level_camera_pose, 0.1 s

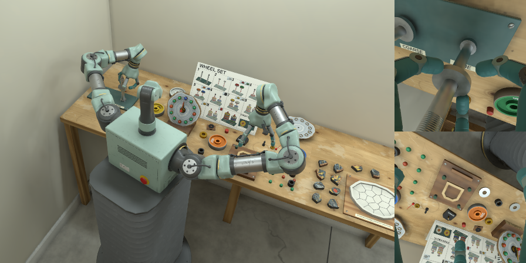R 355 1095 1107, 0 100 0, -92 0 40, 142, tips 0 -82 147, 71 41 147, -71 41 147. L -287 1305 1642, -32 94 -12, 89 34 31, 47, tips 0 29 136, 30 -13 135, -30 -14 135. Base. Camera 1409, 7 70 71, 100 -10 0
R589774527500600500408500540142t500500500i500500500m500500500 L428826660468594488589534531047t500500500i500500500m500500500 B500500500

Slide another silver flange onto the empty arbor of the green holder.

L428834660460591486586542530032t500501500i491501498m509501497
